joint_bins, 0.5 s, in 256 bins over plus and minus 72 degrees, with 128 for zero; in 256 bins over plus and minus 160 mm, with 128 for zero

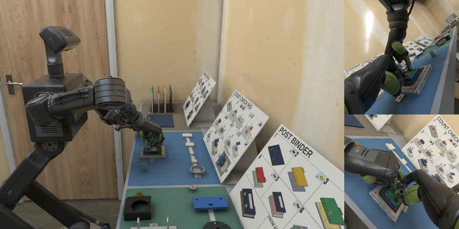R joints 112 30 -122 127 -133 58 -83, 429 -51 45, 6 2 -100, 95 32 7, 12, tips 15 33 124, 23 56 124, 6 63 126, -10 40 62, -21 40 55. L joints 23 37 -50 121 32 -18 10, 428 -24 36, 43 -62 -66, -37 54 -75, 0, tips 21 -44 80, 17 -48 124, 7 -43 75, -10 -40 66, -22 -39 60. Torso joints 371. Base. Camera 446 -1166 565, 6 95 -32, 100 -6 1

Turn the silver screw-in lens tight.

125 119 133 127 134 149 149 1 128 123 131 128 130 129 128 130 130 128 129 125 127 129 125 128 128 128 128 128 128 128 0 128 128 128 128 128 128 128 128 128 128 128 128 128 128 128 128 128 128 128
